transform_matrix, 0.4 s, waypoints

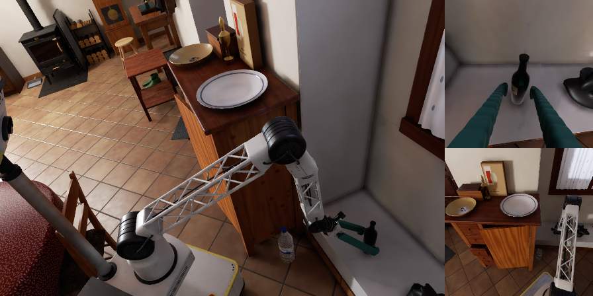R 631 -846 327, 38 -56 -74, -83 -56 0, 90. Camera -309 -806 1800, 62 45 -64, 42 -88 -21
matrix: 0.414 -0.828 0.378 0.631 -0.614 -0.561 -0.556 -0.846 0.672 -0.002 -0.740 0.327; gripper: 0.090

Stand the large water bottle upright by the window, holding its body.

matrix: 0.425 -0.820 0.383 0.604 -0.604 -0.572 -0.555 -0.806 0.674 0.004 -0.739 0.377; gripper: 0.126
